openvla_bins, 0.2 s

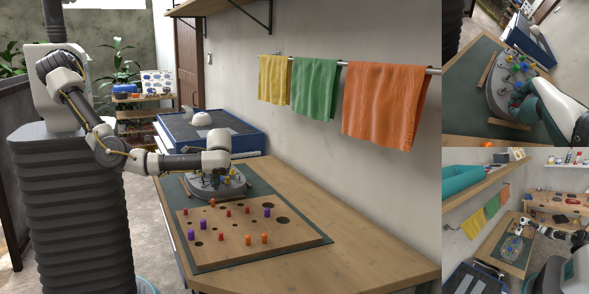R -19 130 1139, 5 93 37, -8 -37 93, 2, tips 14 37 124, 24 52 124, 6 56 123, -10 43 56, -22 42 51. Base. Camera 535, -2 -95 -31

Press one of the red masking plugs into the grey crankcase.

128 130 128 128 128 128 0 129 129 128 127 127 128 128 128 128 128 128 128 128 128 128 128 128 128
